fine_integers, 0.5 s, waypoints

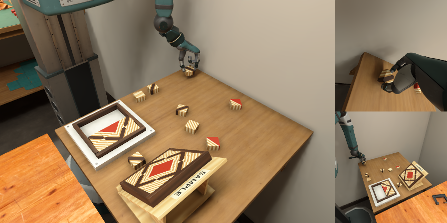R 384 328 46, 12 -8 -99, 57 82 0, 21, tips 16 21 125, 15 70 126, 7 45 65. Base. Camera 913 -381 575, -51 54 -67, 73 68 0
38380,32817,4623,9015,28673,-648,2113,1564,2139,12456,1538,7029,12564,666,4474,6451,0,0,0

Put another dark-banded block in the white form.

37505,12972,8774,13284,26422,-1355,686,1627,2856,12347,1613,6372,12392,668,4475,6441,3,0,-3
